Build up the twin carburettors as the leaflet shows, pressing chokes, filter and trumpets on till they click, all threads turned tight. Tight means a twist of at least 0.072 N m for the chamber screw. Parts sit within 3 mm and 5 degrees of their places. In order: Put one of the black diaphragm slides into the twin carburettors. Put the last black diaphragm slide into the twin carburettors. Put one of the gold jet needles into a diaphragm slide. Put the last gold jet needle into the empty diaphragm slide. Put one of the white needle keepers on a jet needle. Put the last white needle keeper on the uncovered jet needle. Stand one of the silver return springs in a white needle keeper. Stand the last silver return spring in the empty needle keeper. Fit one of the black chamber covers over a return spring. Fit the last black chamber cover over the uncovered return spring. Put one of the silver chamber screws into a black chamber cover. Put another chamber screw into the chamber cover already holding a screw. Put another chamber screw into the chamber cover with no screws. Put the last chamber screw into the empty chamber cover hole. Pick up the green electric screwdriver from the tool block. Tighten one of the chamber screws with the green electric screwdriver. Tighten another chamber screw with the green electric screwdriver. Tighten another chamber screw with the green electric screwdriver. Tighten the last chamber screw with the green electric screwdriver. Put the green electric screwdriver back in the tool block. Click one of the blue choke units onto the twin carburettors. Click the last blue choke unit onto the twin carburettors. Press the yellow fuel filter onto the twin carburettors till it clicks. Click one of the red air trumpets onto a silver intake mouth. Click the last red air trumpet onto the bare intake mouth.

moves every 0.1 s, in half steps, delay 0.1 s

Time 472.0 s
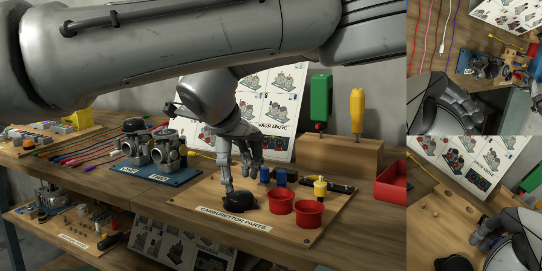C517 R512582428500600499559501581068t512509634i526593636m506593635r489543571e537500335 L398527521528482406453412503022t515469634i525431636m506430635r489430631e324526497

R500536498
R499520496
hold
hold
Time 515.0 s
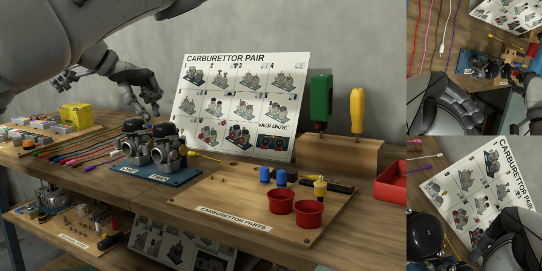C517 R464554484538590480558493581006t516534635i517567636m507547580r489544571e490484415 L397527521528482406453412503022t515469634i525431636m506430635r489430631e323526497

R500498498
hold
Rt499496501i499507501
Rt497482502i499521502
Rt494467501i499536500
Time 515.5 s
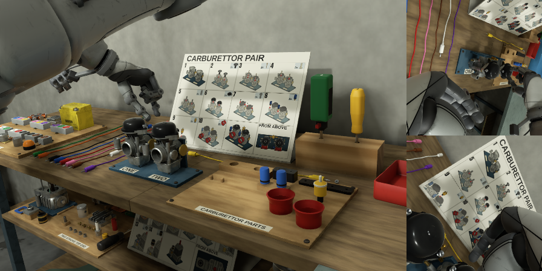C517 R464554484538590480558493581015t515529636i516575637m507547580r489544571e490484415 L397527521528482406453412503022t515469634i525431636m506430635r489430631e323526497

Rt494462498i500537497
Rt496472496i501525496
hold
hold
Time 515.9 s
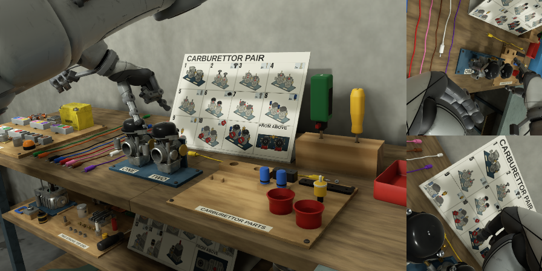C517 R464554484538590480558493581072t509491633i516612634m507547580r489544571e490484415 L397527521528482406453412503022t515469634i525431636m506430635r489430631e323526497

hold
hold
hold
R514498490504508501500t501504501i500494501
R530498480506516501500t501508501i499491501
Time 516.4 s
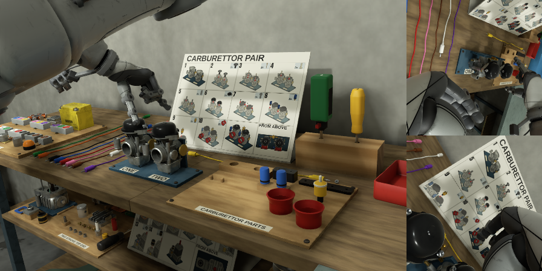C517 R465554484538590480560492580072t509490633i517611635m507547580r489544571e490484414 L397527521528482406453412503022t515469634i525431636m506430635r489430631e323526497

R548498470511522501500t502510501i500489501
R561496462513528503500t502510500i500490500
R569496460513534503500t502510500i500490498
R570498458513536503500t502510497i500489495
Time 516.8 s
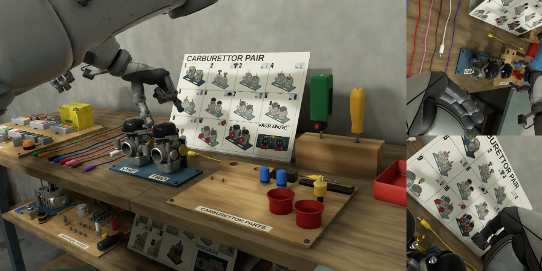C517 R477554477532593481575487565052t511504634i516596635m507547580r489544571e498484409 L397527521528482406453412503022t515469634i525431636m506430635r489430631e323526497

R570500460513534503500t502510493i500490491e534490469
R570500460513534503500t502510490i500490490e533488467
R569500460513534503500t502510491i500491493e532494470
R569504460513534503500t502510494i501490497e526490471
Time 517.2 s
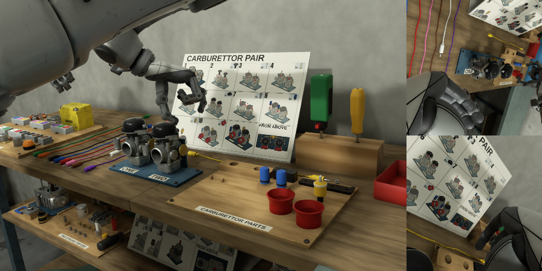C517 R490554470526595484588484545033t514516626i516583625m507547580r489544571e505482403 L397527521528482406453412503022t515469634i525431636m506430635r489430631e323526497

R571508462513534503500t501509498i501490500e526494471
R571508464513536503500i501489500
R571512464513536503500t501504500i501495500
R571516464515534502500t501503500i501495500
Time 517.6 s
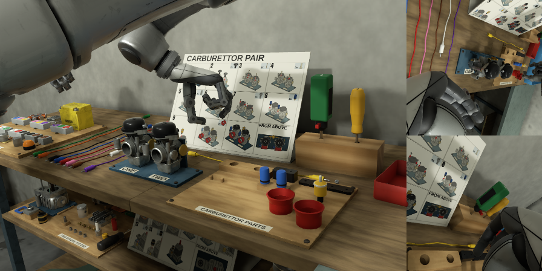C517 R506557461519597488597483515017t516525622i518570624m507547580r489544571e513482393 L397527521528482406453412503022t515469634i525431636m506430635r489430631e323526497

R569518464515534502500t501504500
R570516466513534503500t501504500i500498500
R570516466513534503500t501505500
R570516466515534502500t500502499i500498499
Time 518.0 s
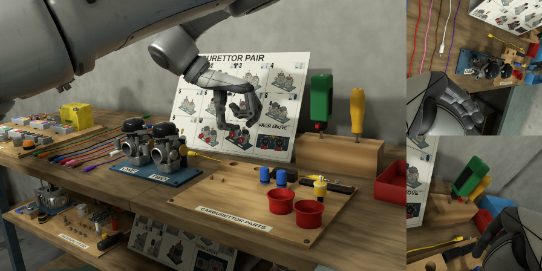C517 R521561455515599494598485489011t516530622i518568624m507547580r489544571e520486385 L397527521528482406453412503022t515469634i525431636m506430635r489430631e323526497

R572518466515534502500t500507498i501492497m500500498r500500498
R572518466513534503500t500502500i499500500m500500501r500500501
R570516466513534503500t500505499i500496499m500501500r500500499
R569518464515534502500t500499501i499504501m500501502r500500501
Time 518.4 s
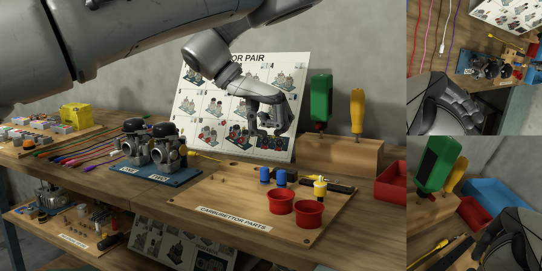C517 R537565448512599501592490462005t517535622i519565623m507547580r489543571e526490377 L397527521528482406453412503022t515469634i525431636m506430635r489430631e323526497

R572522466515534502500
R575526469513532501500
R570532476511524501500
R562540483506516501500
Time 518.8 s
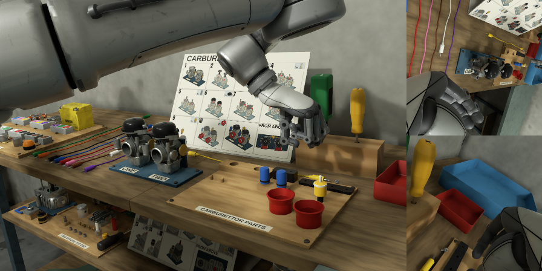C517 R552571442511599508581496442007t517534622i518567623m507547581r489544571e529495371 L397527521528482406453412503022t515469634i525431636m506430635r489430631e323526497

R555544490504508499500
R551546498502504500500
R541542498
R531532499
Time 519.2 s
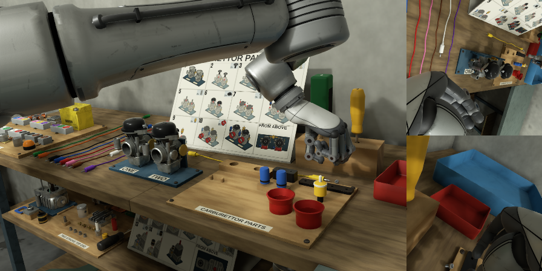C517 R563581441511599509578497438007t517534622i518567623m507547581r489544571e530502372 L397527521528482406453412503022t515469634i525431636m506430635r489430631e323526497

R518518498
hold
hold
hold
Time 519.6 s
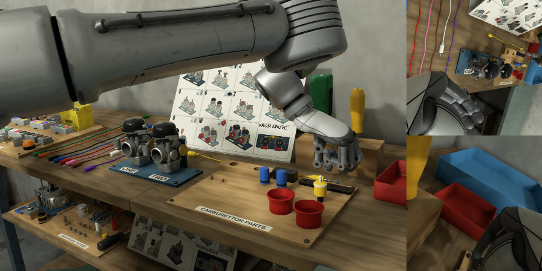C517 R566584441511599509579497438007t517534622i518567623m507547581r489544571e529503372 L397527521528482406453412503022t515469634i525431636m506430635r489430631e323526497

hold
hold
R500508502500504500500
R502518508502508501500
R502524510502510501500
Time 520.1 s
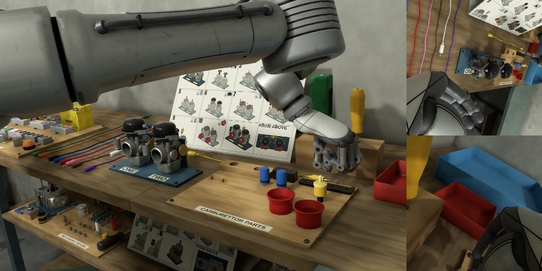C517 R566586443511599509577497436007t517534622i518567623m507547581r489544571e529505374 L397527521528482406453412503022t515469634i525431636m506430635r489430631e323526497

R504522507500510500500
R503518503500506500500
R502514500
R499512496
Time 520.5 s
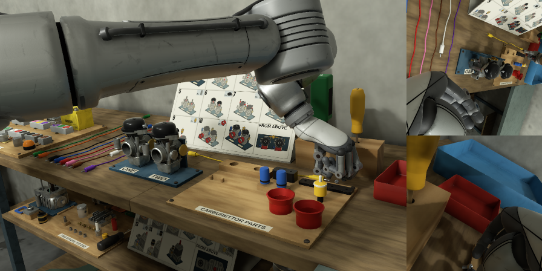C517 R566590444511599509574498432007t517534622i518567623m507547581r489544571e527509378 L397527521528482406453412503022t515469634i525431636m506430635r489430631e323526497

R499510496
R500506498
R500502498
hold
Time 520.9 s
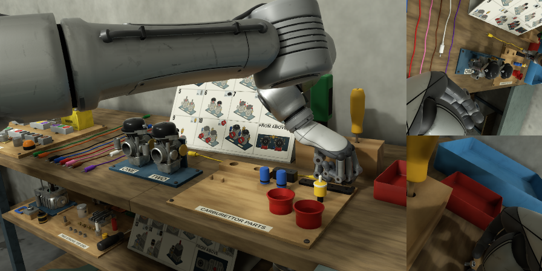C517 R566592444511599509574498432007t517534622i518567623m507547581r489544571e527510378 L397527521528482406453412503022t515469634i525431636m506430635r489430631e323526497

hold
Rt500503500i500497500
R501498496t501504500i501496500
Rt501504500i501496500
Rt501504500i501496500
Rt501504500i500496500
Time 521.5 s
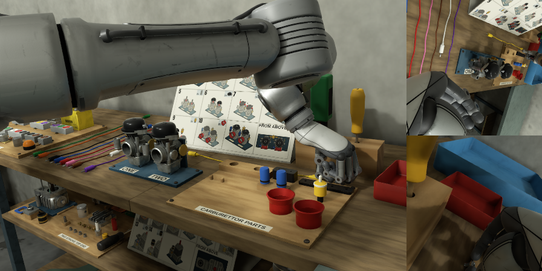C517 R566592444511599509574498432001t518538622i519563623m507547581r489544571e527510378 L397527521528482406453412503022t515469634i525431636m506430635r489430631e323526497

Rt501504500i500496500
Rt500501500i500498500
R501500498t500502499i500498499m500500499
Rt500504498i501496497m500500496r500500497
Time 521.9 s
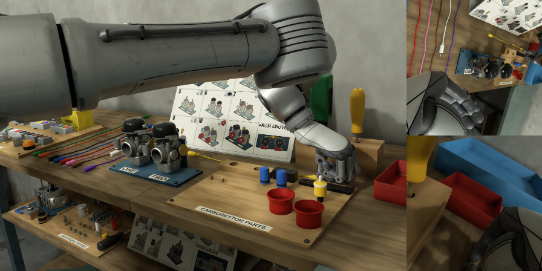C517 R567592444511599509574498432000t518540622i519561624m507547580r489544571e527510378 L397527521528482406453412503022t515469634i525431636m506430635r489430631e323526497

hold
R499500496t500505499m500500496r500500497
Rt500503499i500498500m500500497r500500497
Rt500502500i500500501m500500497r500500497
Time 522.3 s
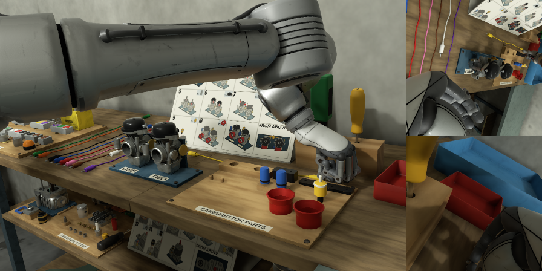C517 R566592444511599509574498432000t518541622i520559622m507548575r489544567e527510378 L397527521528482406453412503022t515469634i525431636m506430635r489430631e323526497

Rm500500497r500501497
Rt500503499i500499500
Rt500503499i500498500
R500500498t500504499m500500498r500501499
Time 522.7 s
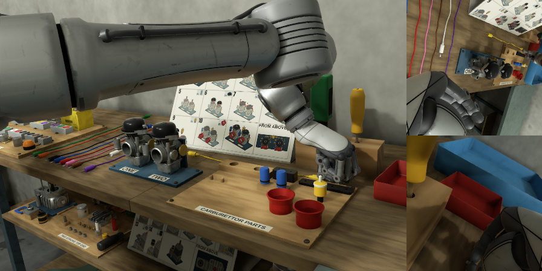C517 R566592444511599509574498432000t518541622i520560623m507548573r489545565e527510378 L397527521528482406453412503022t515469634i525431636m506430635r489430631e323526497

Ri500497499r500501498
Rm500500498
Rt500504498
Rt500504498r500500499
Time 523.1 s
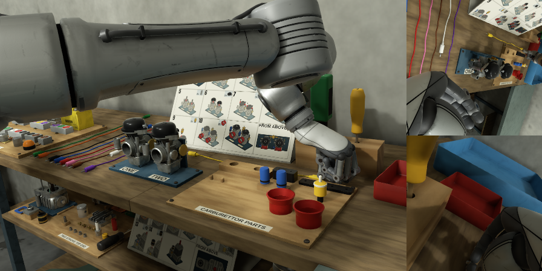C517 R566591444511599509574498432000t518542622i519559622m507548570r489546563e527510378 L397527521528482406453412503022t515469634i525431636m506430635r489430631e323526497

hold
R499498496
hold
R501500498t500503499i500499500
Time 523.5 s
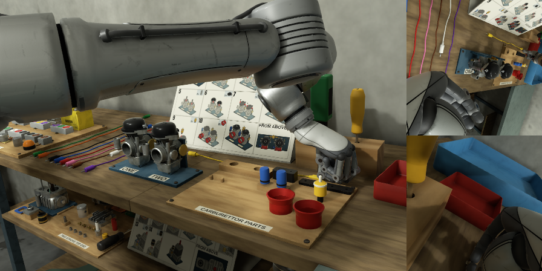C517 R566591444511599509574498432000t518542622i519559622m507548570r489545562e527509377 L397527521528482406453412503022t515469634i525431636m506430635r489430631e323526497

Rt500502499i500500501m500500501r500500501
R500500498t500502499m500500502r500500502
Rt500502499r500499502
Rt500502499i500499500r500499502
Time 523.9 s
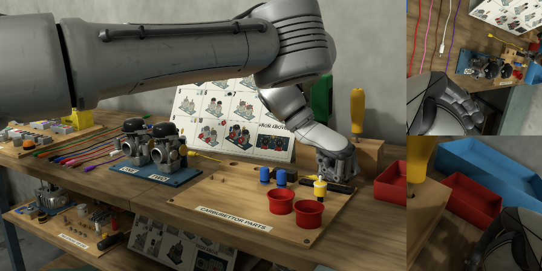C517 R566591444511599509574498432000t518542622i519560623m507547572r489545564e527510378 L397527521528482406453412503022t515469634i525431636m506430635r489430631e323526497

R501498498t500503499
R501496496t500503499m499500501
R499494496t500503499
R500494498t499502499
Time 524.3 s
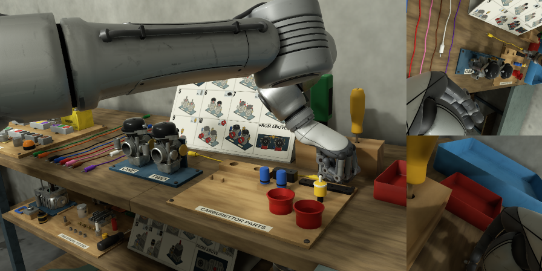C517 R567591444511599509574498432000t518543622i519560623m507547573r489544565e527509377 L397527521528482406453412503022t515469634i525431636m506430635r489430631e323526497

R500494498t499502499i500498499m500500501
Rt499501500
Rt499501500
Rt499501500i500498500
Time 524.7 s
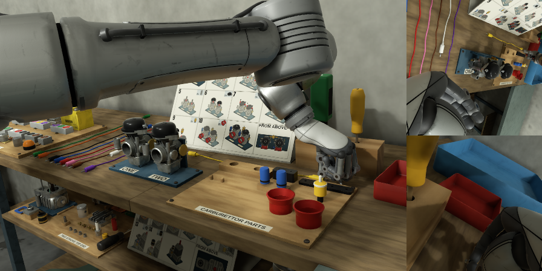C517 R566590444511599509574498432000t518543622i519559623m507547573r489544565e527509377 L397527521528482406453412503022t515469634i525431636m506430635r489430631e323526497

Rt499502499
hold
Ri500498499
hold
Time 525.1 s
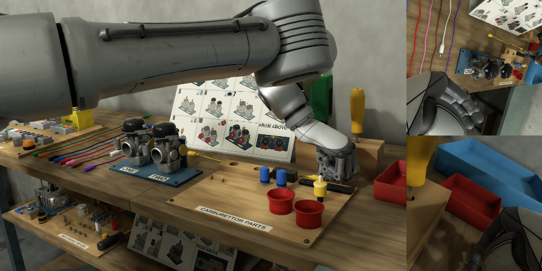C517 R567590444511599509574498432000t518543622i519559624m507547573r489544565e527509377 L397527521528482406453412503022t515469634i525431636m506430635r489430631e323526497

hold
R499486496
R494470493500498502500
R485458491499492504500t500501500
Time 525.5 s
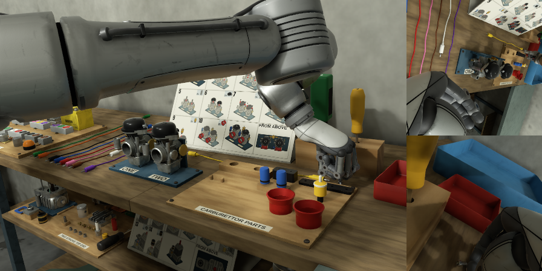C517 R566588444511599509574498433000t519544621i519558623m507547573r489544565e528507376 L397527521528482406453412503022t515469634i525431636m506430635r489430631e323526497

R483460490497488505500t500502500i501497499
Rm500500499
Rt500503499i501497499r500501499
Rt500503499i500496499m500501498r500501498
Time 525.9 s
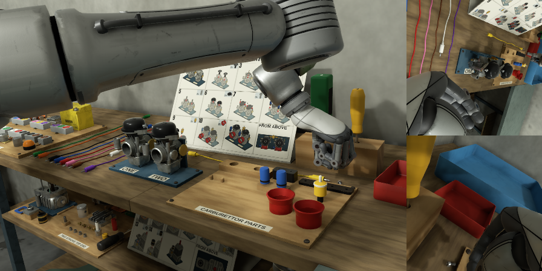C517 R564583443508599508578499437000t519544622i520557623m507547572r489545565e529504374 L397527521528482406453412503022t515469634i525431636m506430635r489430631e323526497

Rt500501500i500498500
Rt500501500m500501500r499500500
R499498496500498500500i500499499m500500501r500499501
R502500500498492500500t500499500i500501500m500499503r500499503
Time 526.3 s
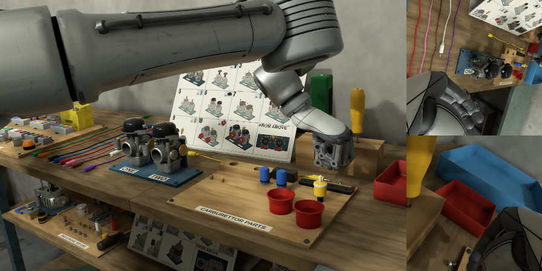C517 R564583443508599508578499437000t519544622i520557624m507548572r489545564e529503374 L397527521528482406453412503022t515469634i525431636m506430635r489430631e323526497

R506504501498486500500t499495500i499506500m500499505r500499505
R509506502496478501500t499492500i499507500m500500503r500499506
R509508504494472501500i499506500m500500502r500499505
R510510506494470501500m500500502
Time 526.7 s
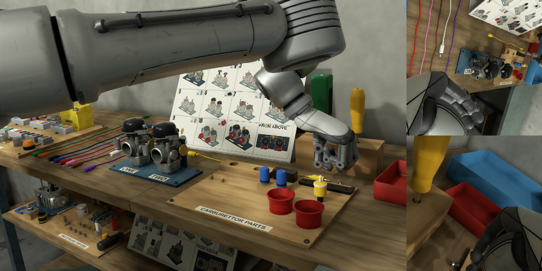C517 R565584443506600506585498448001t518538622i519563624m507547576r489544569e529503373 L397527521528482406453412503022t515469634i525431636m506430635r489430631e323526497

R509510504494468501500
R511510503494468501500m500500502
R511510503494468501500m500500502
R511508503496470501500m500500502
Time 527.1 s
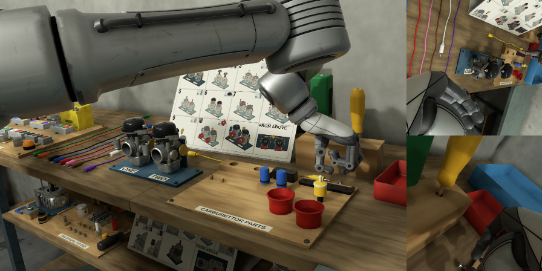C517 R568587445504600501596497472004t517536622i519565624m507547578r489543571e530504371 L397527521528482406453412503022t515469634i525431636m506430635r489430631e323526497

R509506504496474501500m500500502
R505504503498482500500
R502502501498490500500
R501500498500494500500
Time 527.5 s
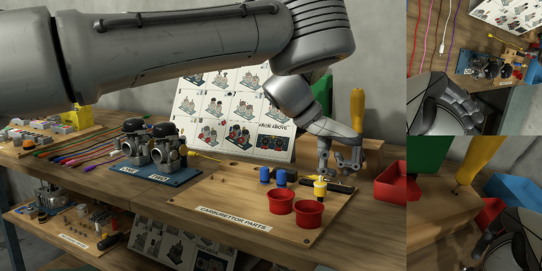C517 R569588446503600500599497486004t517536622i519565624m507547580r489543571e531504369 L397527521528482406453412503022t515469634i525431636m506430635r489430631e323526497

hold
hold
R500508498
R500518500500502498500
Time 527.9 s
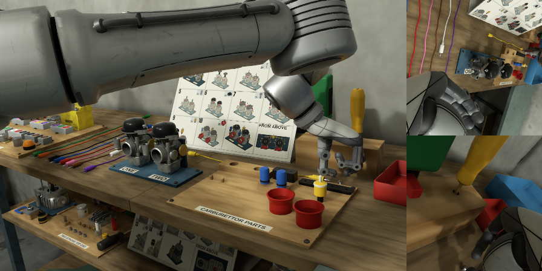C517 R569589446503600500599497487004t517536622i519565624m507547580r489543571e531504369 L397527521528482406453412503022t515469634i525431636m506430635r489430631e323526497

R500522500
R498516499
R499508496
hold
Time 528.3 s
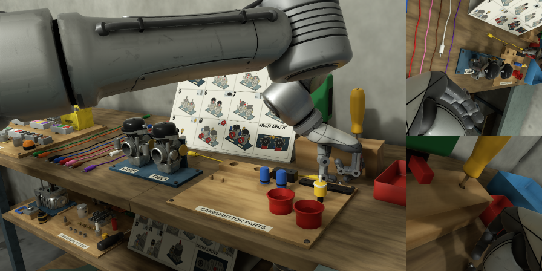C517 R569592446504600499599496487003t517537622i519565624m507547580r489543571e530506370 L397527521528482406453412503022t515469634i525431636m506430635r489430631e323526497

R499504496t500499501
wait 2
R501502496500506500500
R501498496500512500500
R501498498500516500500t500498501
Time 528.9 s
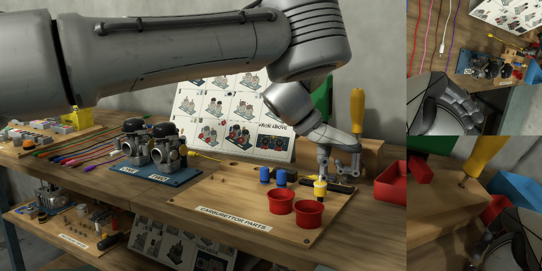C517 R569592446504600499599496484003t517537622i519565624m507547580r489543571e530507371 L397527521528482406453412503022t515469634i525431636m506430635r489430631e323526497

R501496498500516500500
R501500498500512500500t500499501
R501502496
R499504496t500501500
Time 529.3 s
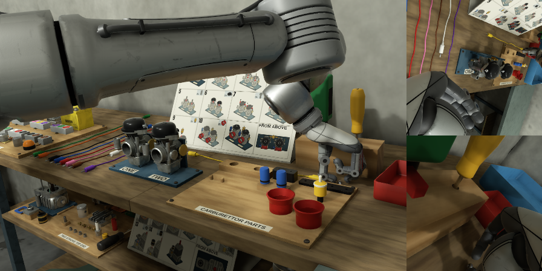C517 R570593446503600499597496474005t517535623i519565624m507547580r489543571e529508374 L397527521528482406453412503022t515469634i525431636m506430635r489430631e323526497

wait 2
Rt500500499
Rt500503500i500498500
R499498496t501505500i501495500
R499494496
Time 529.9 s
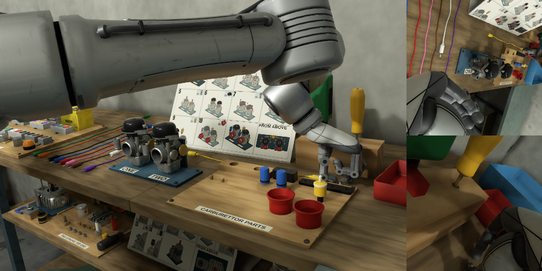C517 R569593446503600499597496474002t517537622i519565624m507547580r489543571e529508374 L397527521528482406453412503022t515469634i525431636m506430635r489430631e323526497

Rt501505500i501495500
Rt501505500i500495500
Rt501505500i500495500
Rt500502499i500498499
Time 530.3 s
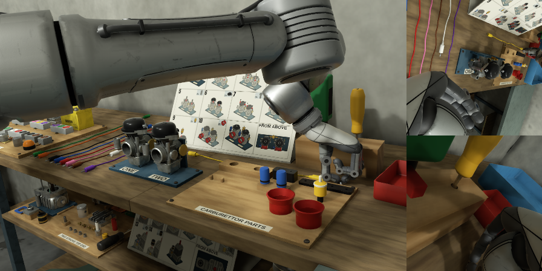C517 R569592446503600499597496474000t518542623i519559625m507547580r489543571e529507374 L397527521528482406453412503022t515469634i525431636m506430635r489430631e323526497

Rt500503498i500497497m500500498r500501498
Rm500500497r500500497
Rm500500496r500500497
Rt500503499i500498499m500500497r500500497
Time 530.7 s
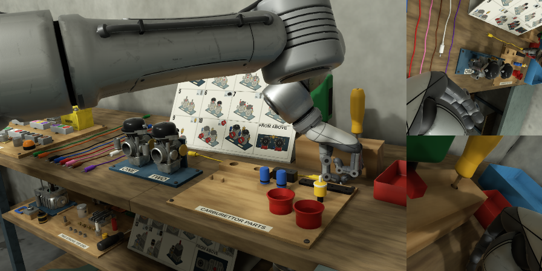C517 R569592446503600499597496474000t518542622i519559623m507547578r489544569e529507374 L397527521528482406453412503022t515469634i525431636m506430635r489430631e323526497

hold
Rt500503499m500500498r500501498
hold
hold
R506498499
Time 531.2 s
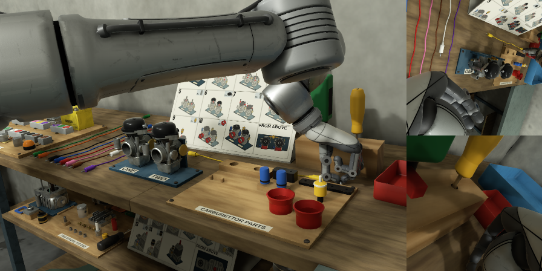C517 R569592446503600499597496474000t518542622i519559624m507547574r489545566e529507374 L397527521528482406453412503022t515469634i525431636m506430635r489430631e323526497

R510498498
R512500497
R514500497
R514500499
